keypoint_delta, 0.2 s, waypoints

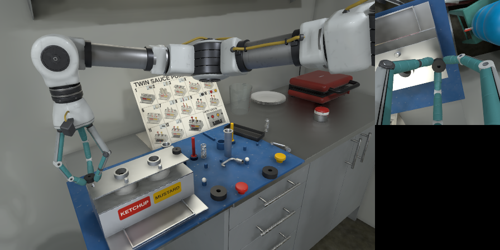R -258 358 479, 0 100 0, -98 0 22, 20, tips 0 -15 198, 16 9 199, -14 9 199. Base. Camera 525, -2 43 90, 100 6 0

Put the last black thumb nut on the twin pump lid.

R500500500487501504515501498t501510497i481491492m517492493
